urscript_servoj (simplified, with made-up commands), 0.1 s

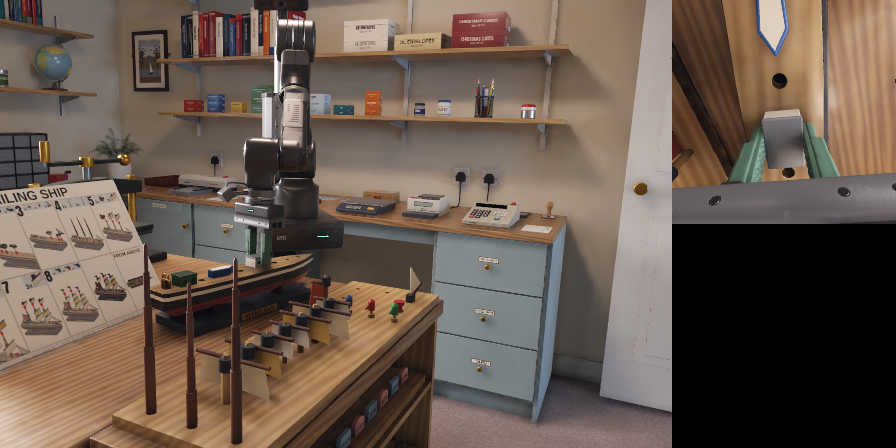R joints 15 51 79 -2 48 44, 580 -209 107, 2 -3 -100, -84 -54 0, 33. Torso joints 488. Base. Camera 1761 -412 403, -94 30 -18, 30 95 3
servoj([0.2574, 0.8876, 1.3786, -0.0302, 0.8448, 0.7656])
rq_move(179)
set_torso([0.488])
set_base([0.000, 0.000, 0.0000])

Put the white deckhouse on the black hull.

servoj([0.2574, 0.8922, 1.3770, -0.0309, 0.8441, 0.7654])
rq_move(149)
set_base([0.000, 0.000, -0.0002])
